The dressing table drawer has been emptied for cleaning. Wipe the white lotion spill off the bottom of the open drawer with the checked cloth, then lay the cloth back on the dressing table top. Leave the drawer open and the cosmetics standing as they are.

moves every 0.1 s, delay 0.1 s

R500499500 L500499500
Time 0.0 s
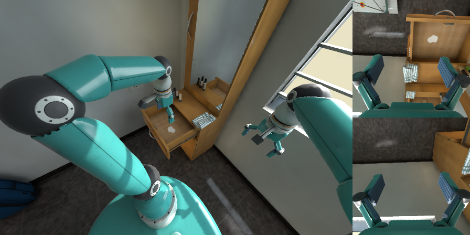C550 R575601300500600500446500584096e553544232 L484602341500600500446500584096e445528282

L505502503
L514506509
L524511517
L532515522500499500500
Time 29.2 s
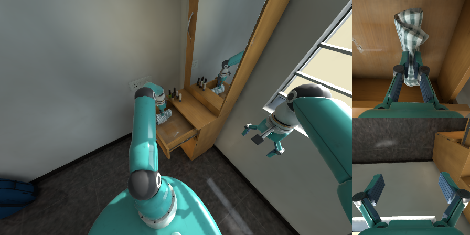C550 R575601300500600500446500584096e553544231 L466683415500600498446501584008e462588352

L495533507
L500530501
L500524500
L499517500
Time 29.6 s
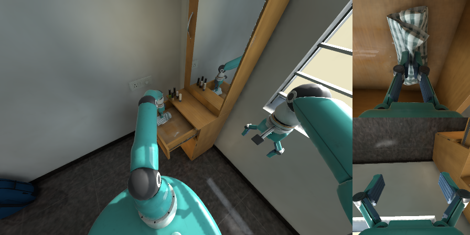C550 R575601300500600500446500584096e553544232 L466696415500600499446501584008e462600354

L500511500
L500508500
L500508499
L499508500
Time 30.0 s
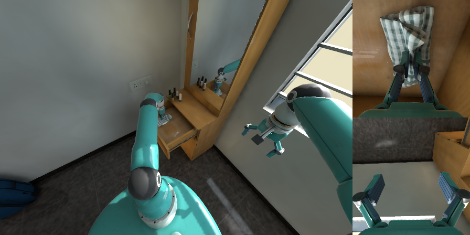C550 R575601300500600500446500584096e553544232 L466700416500600499446501584008e463604355

L500508500
hold
L500502499
hold
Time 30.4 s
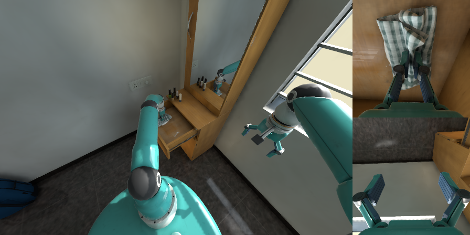C550 R575601300500600500446500584096e553544232 L466702416500600499446501584008e463606355

hold
hold
hold
hold
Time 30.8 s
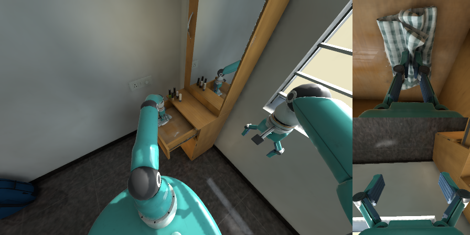C550 R575601300500600500446500584096e553544232 L466702416500600499446501584008e463606355

L500500500
L505500503501499500500
L511500506503499500500
L510500505
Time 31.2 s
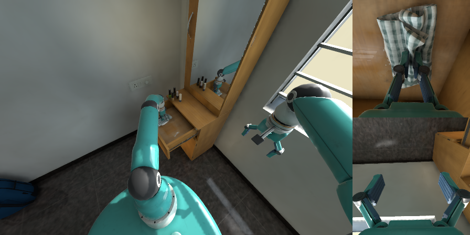C550 R575601300500600500446500584096e553544232 L469702417500600502445499584008e464606355

L503501501
L496501497499500500500
L490501492498500500500
L487501490
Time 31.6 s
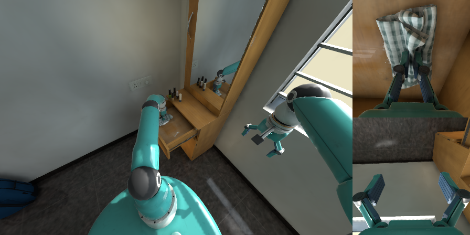C550 R575601300500600500446500584096e553544232 L467703416500600501445499584008e464606355

L486501490
L490501492
L496501495
L504502500
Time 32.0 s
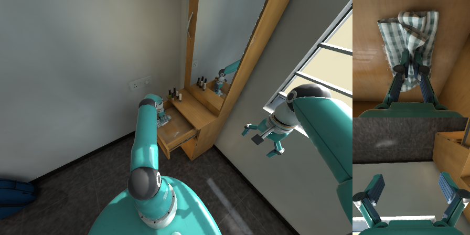C550 R575601300500600500446500584096e553544232 L464703414500600501445499584008e461603354

L510501504
L515501505
L519502503
L515502499
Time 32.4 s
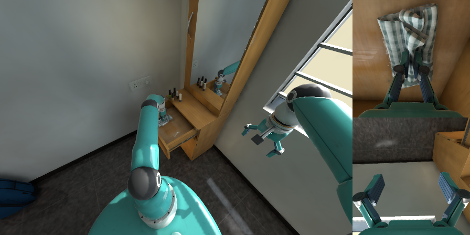C550 R575601300500600500446500584096e553544232 L469703415499600500445499584008e465605355

L509501494
L501501488
L494502483
L491502481
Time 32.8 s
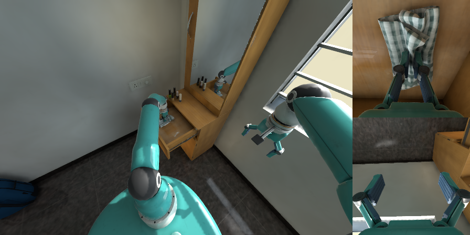C550 R575601300500600500446500584096e553544232 L471703412500600501445499584008e464600354

L491501481
L496502484
L501502488
L508502493
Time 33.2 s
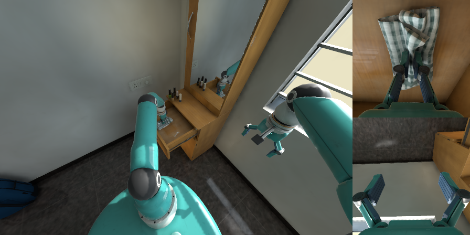C550 R575601300500600500446500584096e553544232 L469703406499600501445499584008e462595354

L515502497
L519502499
L520502500
L516502498
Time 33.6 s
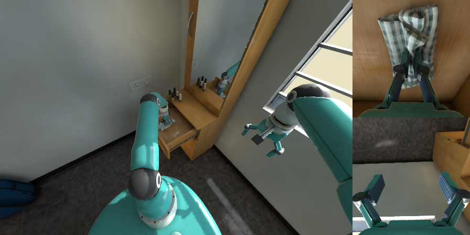C550 R575601300500600500446500584096e553544232 L477703406499600500445499584008e466595354

L509502494
L500502488
L494502483
L491502480
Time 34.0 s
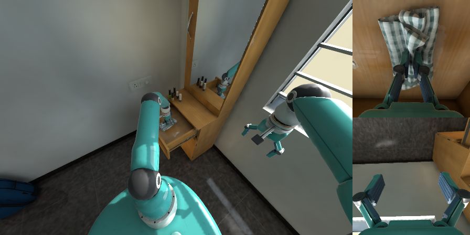C550 R575601300500600500446500584096e553544232 L476703401500600501445499584008e466592353

L491502481
L496502484
L501502488
L509502493
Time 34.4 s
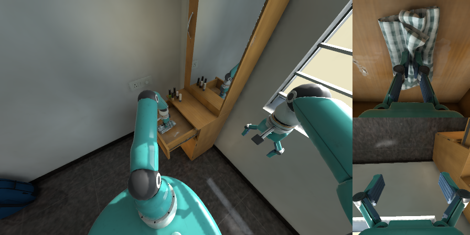C550 R575601300500600500446500584096e553544232 L475703396500600501445499584008e464588352

L514502497
L511502499
L505502499
hold
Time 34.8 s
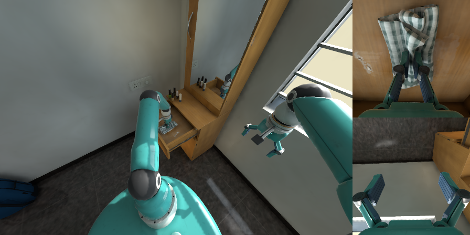C550 R575601300500600500446500584096e553544232 L479703396499600500445499584008e467588353

hold
hold
hold
hold
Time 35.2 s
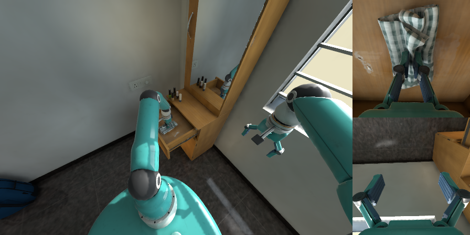C550 R575601300500600500446500584096e553544232 L479703396499600500445499584008e467588353

hold
hold
hold
hold
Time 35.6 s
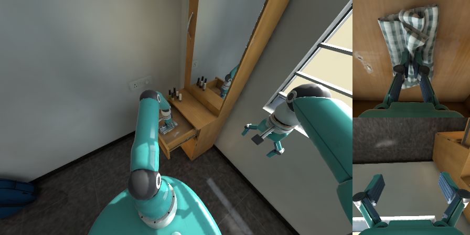C550 R575601300500600500446500584096e553544232 L479703396499600500445499584008e467588353

hold
hold
hold
hold
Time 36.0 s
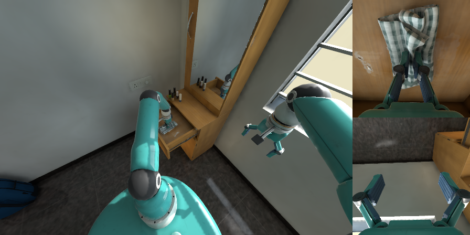C550 R575601300500600500446500584096e553544232 L479703396499600500445499584008e467588353

hold
hold
hold
hold
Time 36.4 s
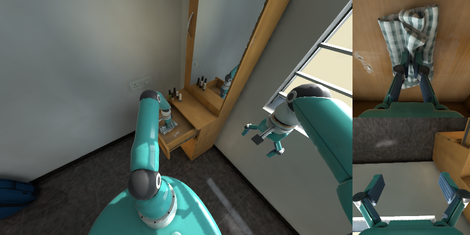C550 R575601300500600500446500584096e553544232 L479703396499600500445499584008e467588353

hold
hold
hold
hold
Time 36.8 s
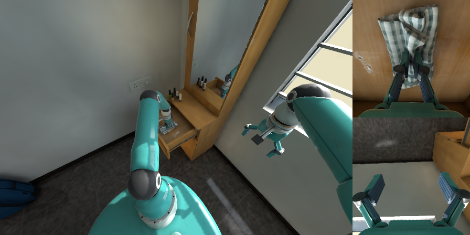C550 R575601300500600500446500584096e553544232 L479703396499600500445499584008e467588353

hold
hold
hold
hold
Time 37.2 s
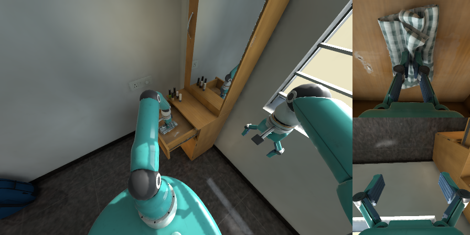C550 R575601300500600500446500584096e553544232 L479703396499600500445499584008e467588353

hold
L501490499499501499500
L501478499
L500465500
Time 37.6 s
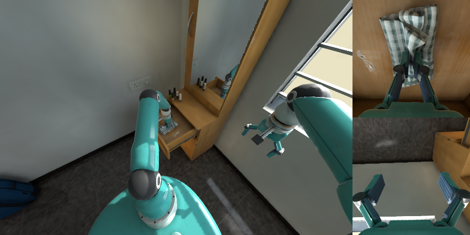C550 R575601300500600500446500584096e553544231 L479697395500600500446500584008e466584351

L500457498499500499500
L503455495
L508461490
L518475481
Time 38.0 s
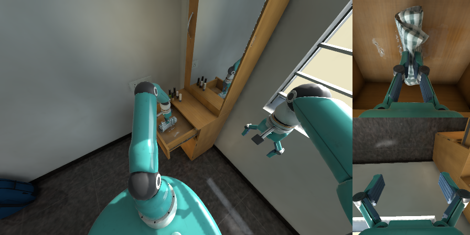C550 R575601300500600500446500584096e553544232 L481681393501600499446501584007e466571346

L526489472500500500500
L530497467
L529500467
L527507470
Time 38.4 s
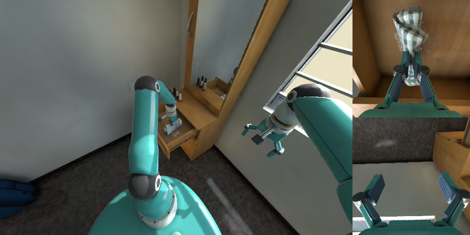C550 R575601300500600500446500584096e553544232 L494679378500600500446500584007e470563342

L523517475
L513527484
L504532494
L500530499
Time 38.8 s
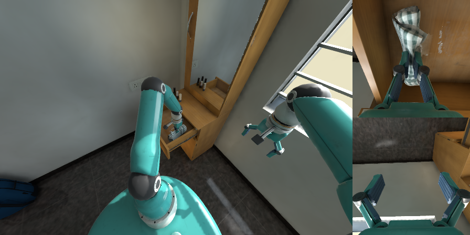C550 R575601300500600500446500584096e553544232 L499691373500600499446501584007e475569345

L499524500
L499516500
L500510500
L500508500
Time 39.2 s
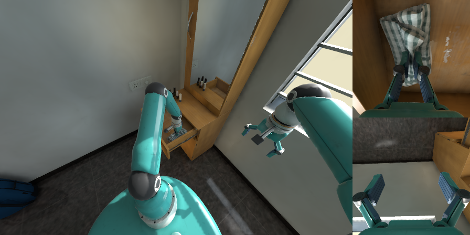C550 R575601300500600500446500584096e553544232 L499698373501600499446501584007e476576348

L500508500
L500508500
L499507500
L499505499
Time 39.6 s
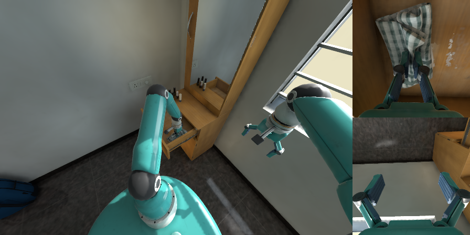C550 R575601300500600500446500584096e553544232 L499702373501600499446501584007e477579349

hold
hold
hold
hold
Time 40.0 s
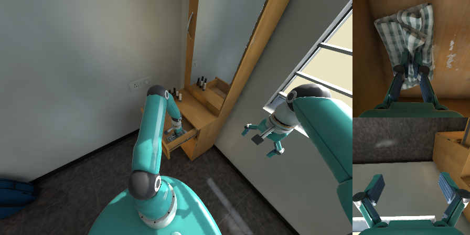C550 R575601300500600500446500584096e553544232 L499702373501600500446501584007e477579349

hold
hold
L502500502
L504500504
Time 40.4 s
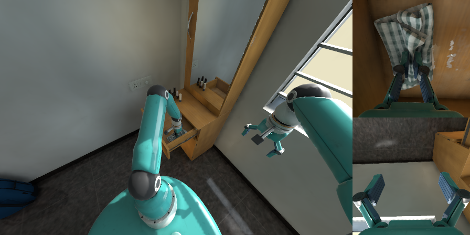C550 R575601300500600500446500584096e553544232 L499702373501600500446501584007e477579349

L504500504
hold
L496501498
L490501495
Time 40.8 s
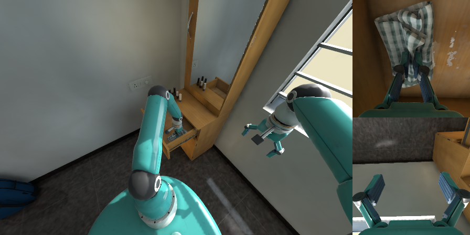C550 R575601300500600500446500584096e553544232 L499702374501600500446501584007e477580350

L486500492500500501500
L485500491500500501500
L489501493
L494501497
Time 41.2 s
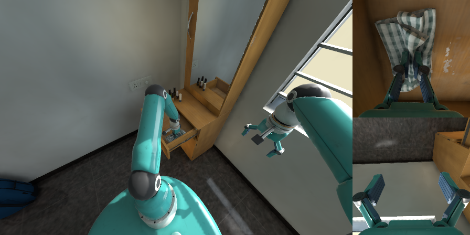C550 R575601300500600500446500584096e553544232 L494703371500600500446500584007e474578349

L501500502
L507501506
L511501511
L512501515
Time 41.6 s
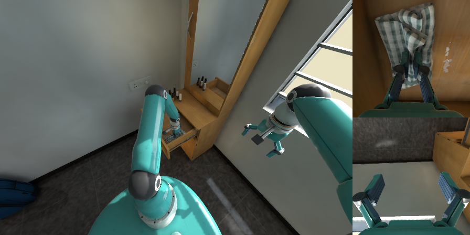C550 R575601300500600500446500584096e553544232 L497703374500600499446500584007e476580350

L508501515
L501501510
L492501505
L485501501
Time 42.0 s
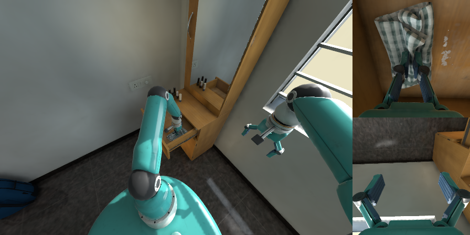C550 R575601300500600500446500584096e553544232 L497703378500600500446500584007e476581350

L480501497
L479501495
L483501498
L490501503
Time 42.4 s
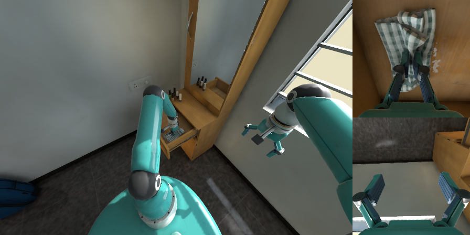C550 R575601300500600500446500584096e553544232 L490703377500600500446500584007e472580350

L498502509
L505502514
L509501517
L511502518
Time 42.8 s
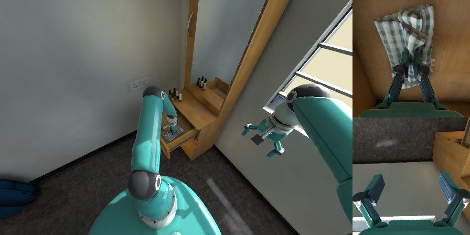C550 R575601300500600500446500584096e553544232 L492703382500600499446500584007e473582351

L507501515
L501501510
L492502504
L485501500
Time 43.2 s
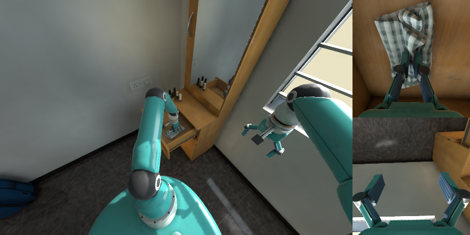C550 R575601300500600500446500584096e553544232 L492703386500600500446500584007e473584351

L480501497
L479501496
L483501499
L490501503
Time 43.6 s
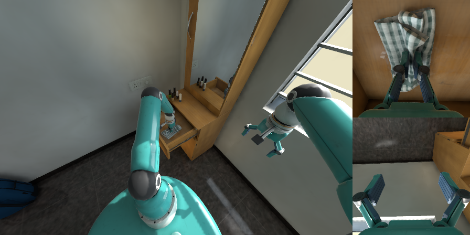C550 R575601300500600500446500584096e553544232 L484703385500600500446500584007e469583351

L498502508
L505501513
L509501517
L510502518
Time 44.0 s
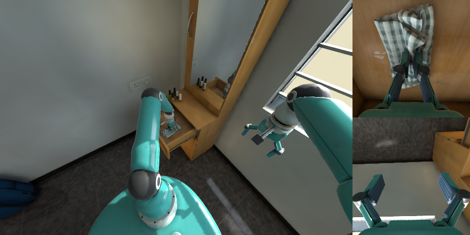C550 R575601300500600500446500584096e553544232 L486703390500600499446500584007e470586352

L507501514
L501501510
L493501505
L486502500
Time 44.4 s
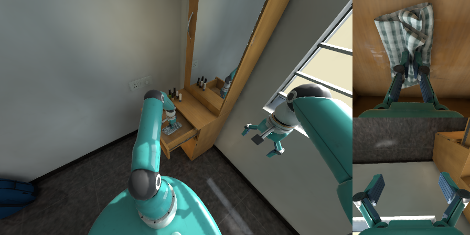C550 R575601300500600500446500584096e553544232 L487703394500600500446500584007e471588353

L486502498
hold
hold
hold
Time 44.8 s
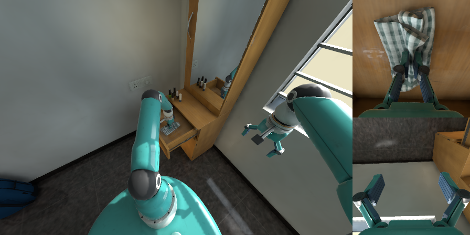C550 R575601300500600500446500584096e553544232 L484703394500600500446500584007e469587352

hold
hold
hold
hold
